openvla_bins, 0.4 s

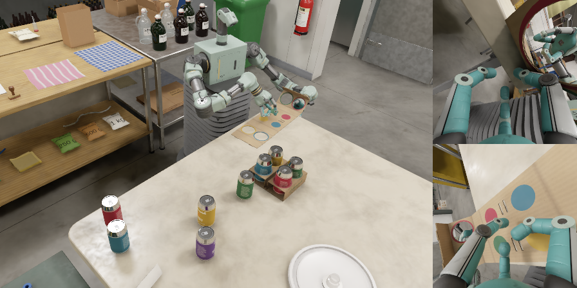R 316 -168 1912, 63 69 35, -74 39 55, 10, tips 0 0 147, 16 10 108, -17 9 108. L 429 -175 2067, -66 59 -47, -8 -67 -74, 36, tips 0 26 147, 22 -13 147, -22 -13 146. Base. Camera 2012, 5 -78 -63

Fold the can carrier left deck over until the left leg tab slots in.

109 151 124 127 151 153 18 128 128 128 128 128 128 128 128 128 127 128 129 128 129 129 72 128 128 128 129 128 128 128 128 128 128 128 128
